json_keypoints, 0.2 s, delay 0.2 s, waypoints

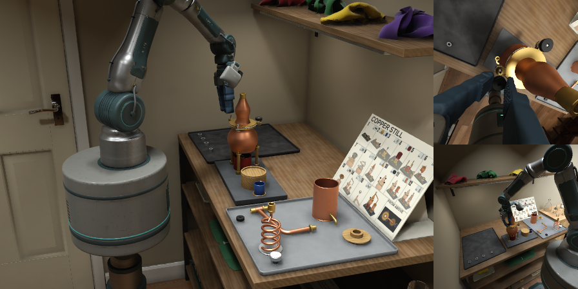R 458 219 253, 4 -17 -98, 20 -96 17, 24. Base. Camera -52 -1567 825, 23 90 -36, 97 -26 -2
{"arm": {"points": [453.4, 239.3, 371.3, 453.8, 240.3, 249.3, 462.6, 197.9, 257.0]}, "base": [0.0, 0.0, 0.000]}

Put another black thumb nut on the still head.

{"arm": {"points": [458.3, 239.8, 370.0, 459.7, 236.9, 248.8, 466.2, 202.8, 254.8]}, "base": [0.0, 0.8, 0.000]}
